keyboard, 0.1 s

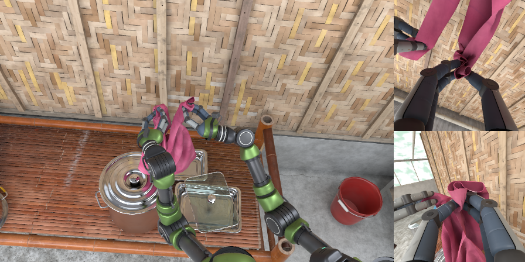R 34 991 840, -75 -14 65, 63 12 76, 0, tips 0 -2 145, 12 4 147, -12 6 148. L -68 990 813, 17 -4 98, -93 31 17, 0, tips 0 6 146, 12 -7 148, -12 -6 147. Camera 1783, 6 80 60, 100 -7 0

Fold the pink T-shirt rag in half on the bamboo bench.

R> a18 s4 i1 q1 L> a18 s4
